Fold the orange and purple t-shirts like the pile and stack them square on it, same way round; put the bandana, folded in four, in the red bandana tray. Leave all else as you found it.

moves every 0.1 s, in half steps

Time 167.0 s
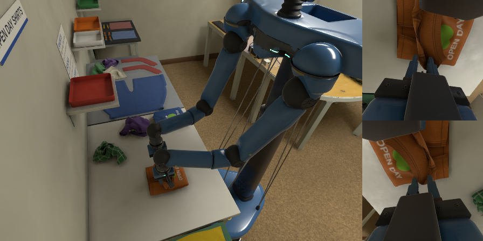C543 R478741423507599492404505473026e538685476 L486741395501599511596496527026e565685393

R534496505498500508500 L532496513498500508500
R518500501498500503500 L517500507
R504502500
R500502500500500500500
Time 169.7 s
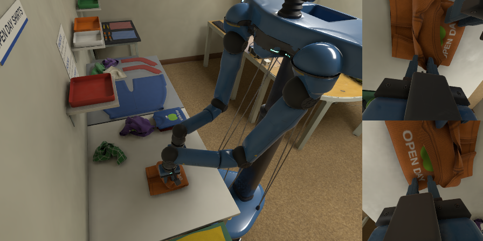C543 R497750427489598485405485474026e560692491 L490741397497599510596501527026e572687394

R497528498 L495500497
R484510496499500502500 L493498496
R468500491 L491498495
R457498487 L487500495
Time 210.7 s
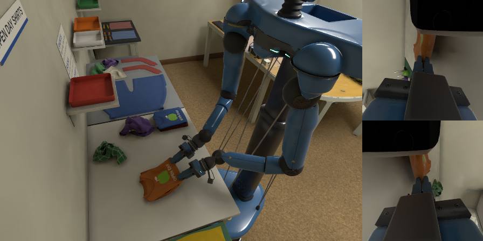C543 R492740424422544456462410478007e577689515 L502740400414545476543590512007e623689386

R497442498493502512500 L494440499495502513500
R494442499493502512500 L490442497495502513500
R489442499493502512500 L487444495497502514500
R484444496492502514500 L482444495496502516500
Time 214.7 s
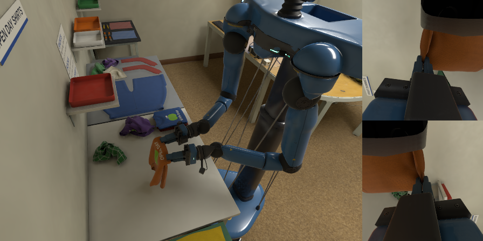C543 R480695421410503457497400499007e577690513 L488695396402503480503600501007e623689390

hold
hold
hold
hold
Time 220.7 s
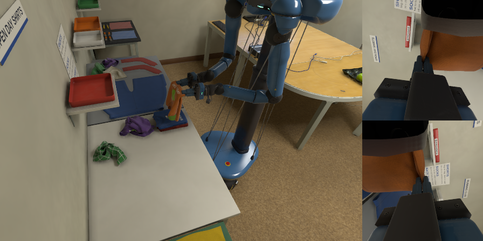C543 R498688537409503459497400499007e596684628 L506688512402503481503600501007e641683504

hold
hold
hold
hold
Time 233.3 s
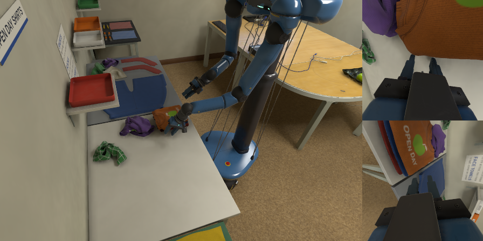C543 R511723551423557471446418480026e600682634 L486750488452588500586547522040e590681504

L493500517
R498498499 L493500517
R498498499 L495500518
L495498518
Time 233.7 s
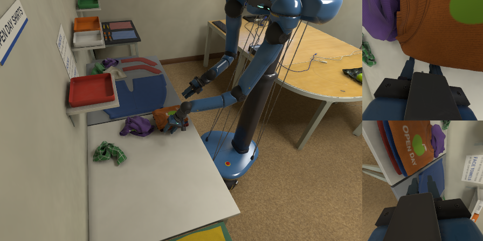C543 R510722551423557471446418479026e600682634 L484750492452588500586547522040e589681504

R500498500 L494498515
L496498511
hold
hold
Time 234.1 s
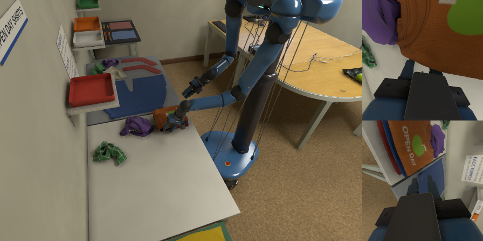C543 R510722551423557471446418480026e600682634 L483750494452588500586547522040e589681505

L500500500
hold
L500500500
L502500497
L502500492
L505500487
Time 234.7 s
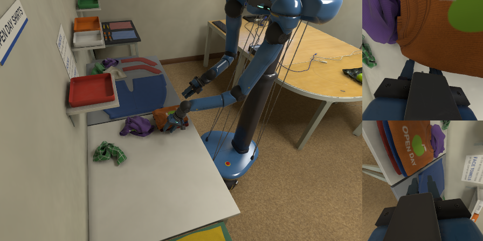C543 R510722551423557471446418480026e600682634 L484750493452588500586547521040e589681505

L506500481
L508500477
L508498477
L508496474507502499500
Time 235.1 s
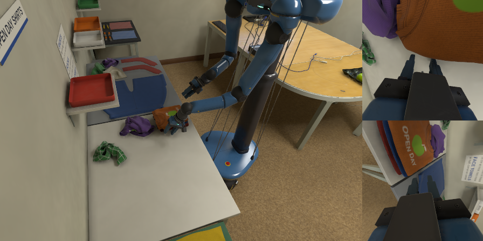C543 R510722551423557471446418480026e600682634 L485750488452588501586547522040e590681504

L508494470515502497500
L510490466525504496500
R498500499 L509486468531506497500
L509488473529506498500
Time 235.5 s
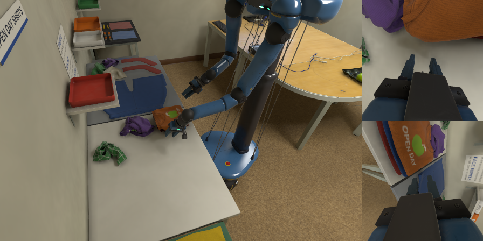C543 R510722551423557471446418479026e600682633 L487748481454587519588540527040e587679498

L505490480522504498500
L504494489513502498500
hold
hold
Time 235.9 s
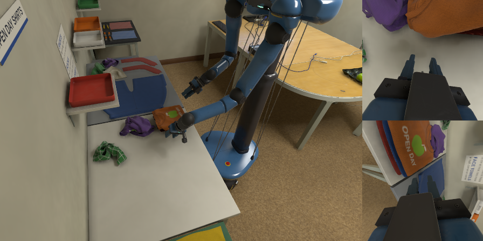C543 R510722551423557471446418480026e600682633 L488747479456585527588537529040e585678494

hold
L502500501504496497497
L502500501510490494500
L502498501517484491500
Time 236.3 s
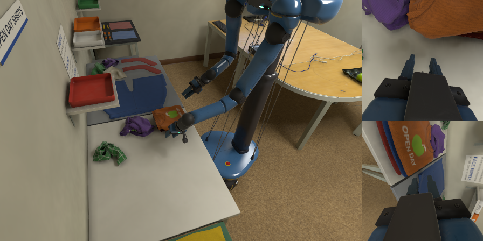C543 R510722551423557471446418480026e600682633 L488747479457585529588533535038e585678494

L503498502522480489500
L503498502525478489500
L504498500523476488500
L504498500523476488500
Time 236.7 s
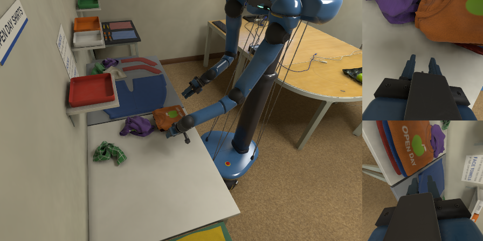C543 R510722551423557471446418480026e600682633 L489746479459583537582517554037e583676492

L503498502526476487500
L502498501526476487500
L502498501526476487500
L503498502526476487500
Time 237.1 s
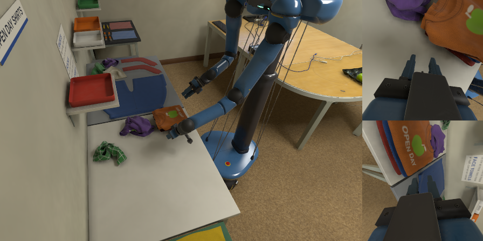C543 R510722551423557471446418480026e600682633 L489746480459579545571496570037e581675489

L503498504525476489500
L503498504525476489500
L503498502526476487500
L502498501526478487500
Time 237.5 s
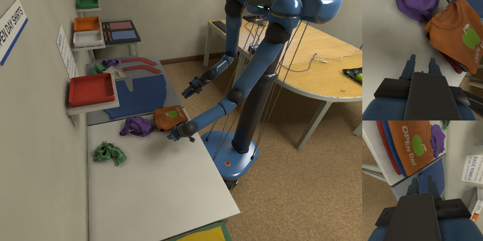C543 R510722551423557471446418480026e600682633 L490746480458574552556476579037e580674487

L501500503525478489500
L502498501523476488500
L503498502523476488500
L503498504523478488500
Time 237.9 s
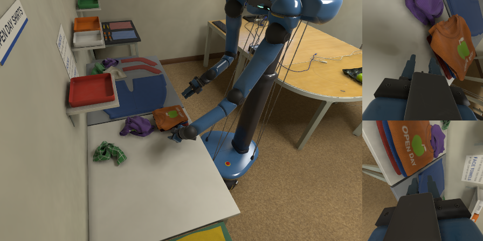C543 R510722551423557471446418480026e600682633 L490746481455568558538457582037e579673485

L501500503523480488500
L499498502522480489500
L501500503522480489500
L503500502521480491500
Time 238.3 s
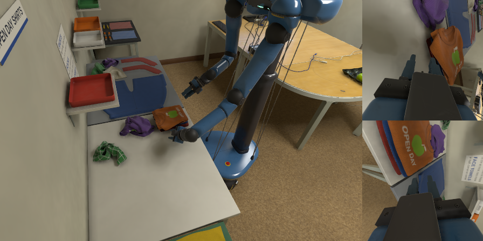C543 R510722551423557471446418480026e600682633 L490746481451562561521440577037e579672484

L502498501519480490500
L501498503519482490500
L500498504519482490500
L500500504517484491500
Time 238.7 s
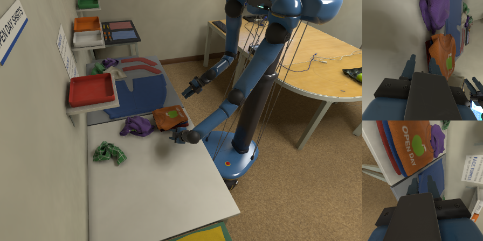C543 R510722551423557471446418480026e600682633 L490745482447557563506429570037e580673483

L501500503516484493500
L501500503516484493500
L501500503516486493500
L501498503516486493500
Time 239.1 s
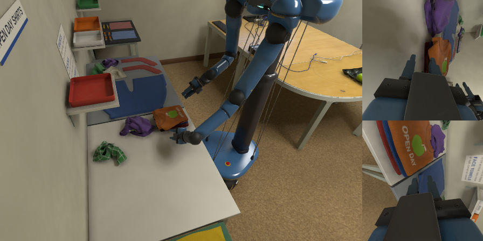C543 R510722551423557471446418480026e600682633 L490745482443553563494421561037e581673484

L501498503514486492500
L500498504513488493500
L498498503512490495500
L501500503512490495500
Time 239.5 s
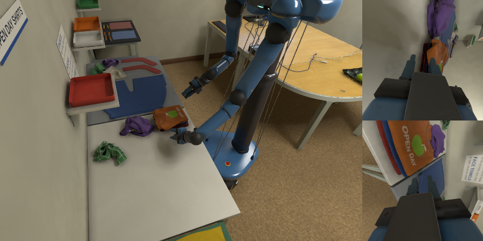C543 R510722551423557471446418480026e600682633 L490745483440549563485416552037e582674484

L501500503510488494500
L500500504510490494500
L500498504509492496500
L498498503509492496500
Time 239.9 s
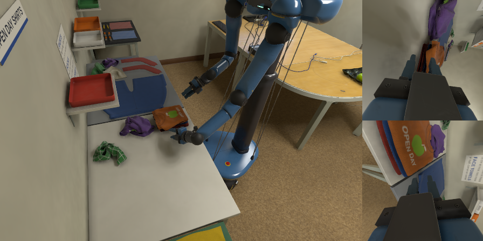C543 R510722551423557471446418480026e600682633 L490745484437547562478413544037e584675485

L498500503509492496500
L500500504507492495500
L500500504506492497500
L500500504506494497500
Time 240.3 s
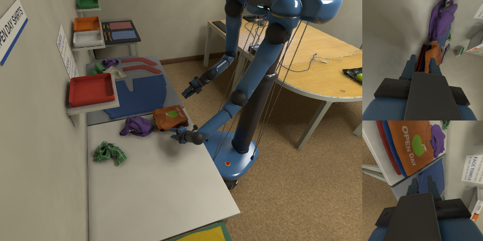C543 R510722551423557471446418480026e600682633 L490745485435546561472411537037e585676487

L500498504506494497500
L500500504505496498500
L497500505504496497500
L497498505504496497500
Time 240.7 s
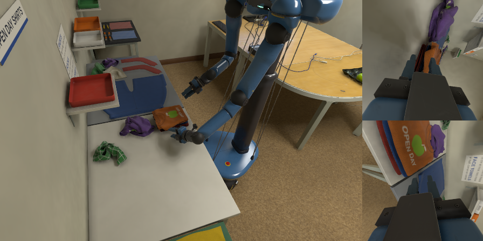C543 R510722551423557471446418480026e600682633 L490745486434545560469411533037e585677487

L500498504504496497500
L500500504503496499500
L499500506503498499500
L497500505503498499500
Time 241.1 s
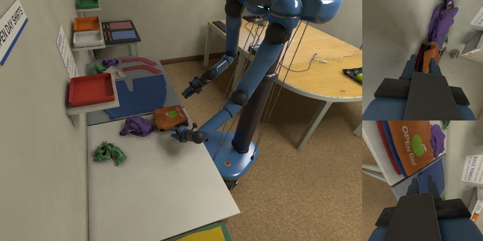C543 R510722551423557471446418480026e600682633 L489745487433544560467410530037e586677488

L498500503
L500500504
L499498506
L496498507
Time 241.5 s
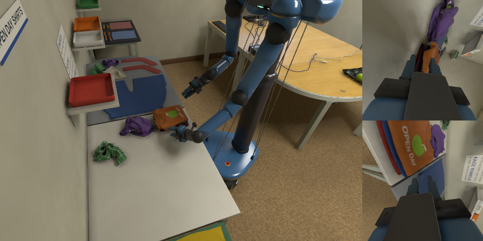C543 R510722551423557471446418480026e600682633 L489745488433544559467410530037e586677489

L495500509
L492500509
L491500511
L489500515
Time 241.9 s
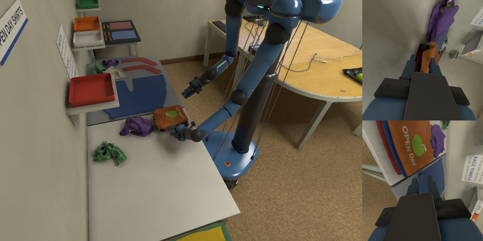C543 R510722551423557471446418480026e600682633 L487745490433544559467410530037e586677490

L488500516
L487500515
L487502515
L488502516
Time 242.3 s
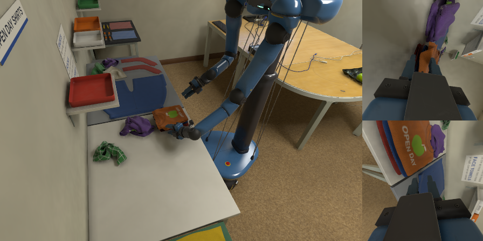C543 R510722551423557471446418480026e600682633 L484746494433544559467410529037e584677490

L488500516
L490500513
L492500509
hold
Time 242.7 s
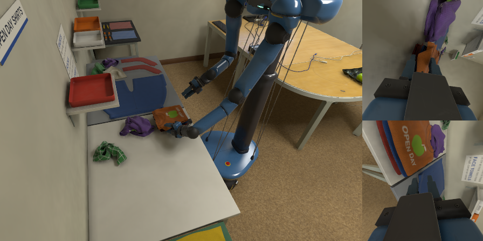C543 R510722551423557471446418480026e600682633 L482746497433544559467410530037e582676491

hold
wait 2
L500498500500500500463
hold
L500500500
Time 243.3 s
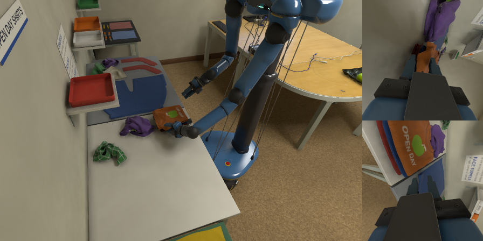C543 R510722551423557471446418480026e600682633 L482746497433544559467410530037e582676491

hold
hold
hold
hold
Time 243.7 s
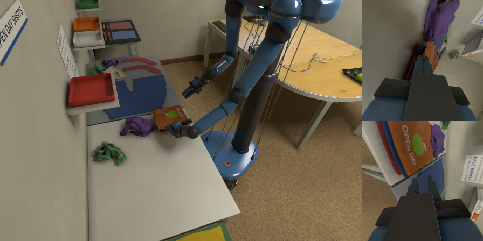C543 R510722551423557471446418480026e600682633 L482745497433544559468410529005e582676491

hold
hold
R500500500
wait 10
L502498501502502501500
L502492501503502502500
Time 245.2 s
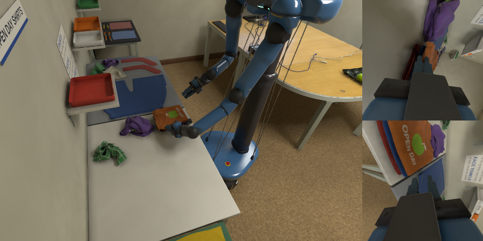C543 R510722551423557471446418480026e600682633 L482745497433543560468410529005e582676491

L502488501506504506500
L502484501506504506500
L498484503504504505500
L498490508
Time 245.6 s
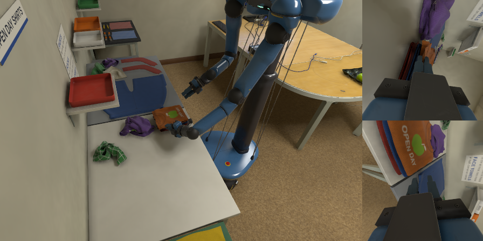C543 R510722551423557471446418479026e600682633 L482742497433539563472408526005e581675490

L494494510502500501500
L492496514
L492496514
L492498514
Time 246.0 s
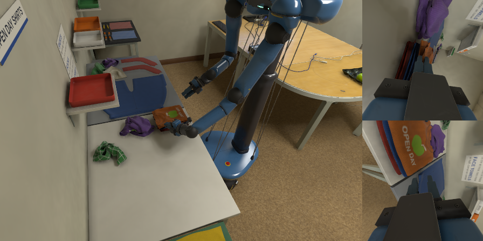C543 R510722551423557471446418480026e600682633 L481741500433538564472407526005e581675491

L494502515
L495506513
L495506509
L496506507
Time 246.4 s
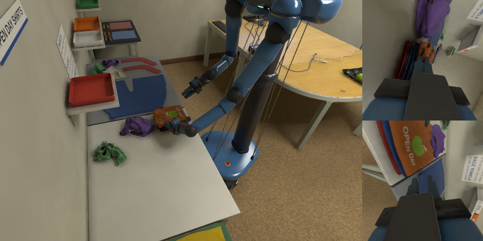C543 R510722551423557471446418480026e600682633 L480742502433538564472407526005e579675492

hold
hold
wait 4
L500498500500500500515
hold
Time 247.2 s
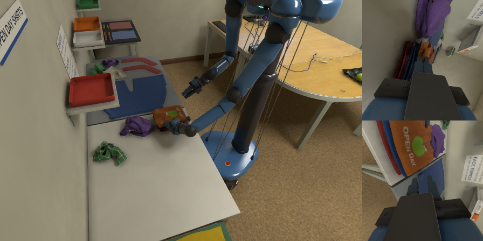C543 R510722551423557471446418480026e600682633 L479743503433538564472407526005e579675492

L501498503
L501496503
L501498498500502500500
L500498496
